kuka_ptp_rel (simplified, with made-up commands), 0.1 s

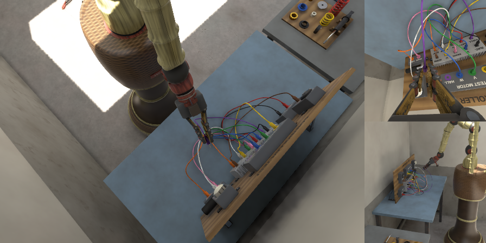R joints -2 -3 62 106 6 -31 5, 578 2 261, 71 -3 -70, 13 99 8, 12. Torso joints 414. Base. Camera 679 -134 1046, -25 12 -96, 55 83 -4

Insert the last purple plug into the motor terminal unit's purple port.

PTP_REL {A1 -0.39, A2 1.07, A3 -1.10, A4 -1.73, A5 -4.11, A6 1.73, A7 0.17}
GRIP(0.4)
